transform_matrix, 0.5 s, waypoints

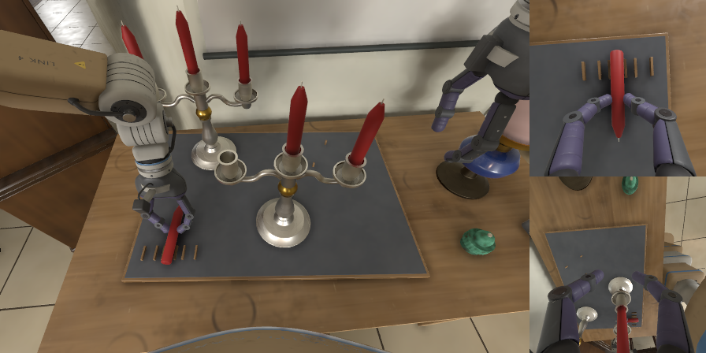R 345 -261 281, 0 0 -100, -99 11 0, 41, tips 0 -29 146, 0 29 147. L 328 194 33, -34 1 -94, 2 100 0, 14, tips 0 16 146, 0 -15 146. Base. Head -1 54. Camera 99 -1 530, 59 -1 -81, -1 -100 0
right matrix: -0.114 -0.993 0.003 0.345 -0.993 0.114 0.002 -0.261 -0.002 -0.003 -1.000 0.281; gripper: 0.041; thumb: 0.000 -0.029 0.146; index: 0.000 0.029 0.147
left matrix: -0.939 0.024 -0.343 0.328 0.023 1.000 0.009 0.194 0.343 0.001 -0.939 0.033; gripper: 0.014; thumb: 0.000 0.016 0.146; index: 0.000 -0.015 0.146
base: 0.000 0.000 0.000
head: -0.012 0.937

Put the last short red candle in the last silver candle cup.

right matrix: -0.114 -0.993 0.004 0.345 -0.993 0.114 0.001 -0.261 -0.002 -0.004 -1.000 0.281; gripper: 0.042; index: 0.000 0.029 0.146
left matrix: -0.897 0.315 -0.311 0.330 0.398 0.883 -0.251 0.178 0.196 -0.348 -0.917 0.132; gripper: 0.000; thumb: 0.000 0.005 0.141; index: 0.000 0.001 0.140
